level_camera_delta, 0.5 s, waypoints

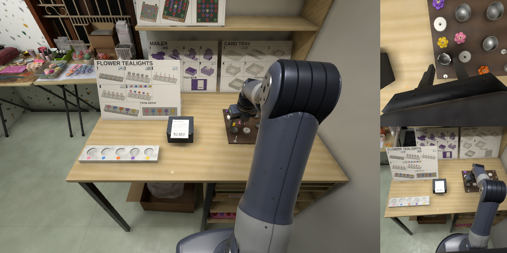R 216 557 577, -4 97 24, 98 0 17, 47. Base. Head -6 45. Camera 632, 0 71 71, 100 0 0

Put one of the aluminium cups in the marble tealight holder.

R499511507 B500500500
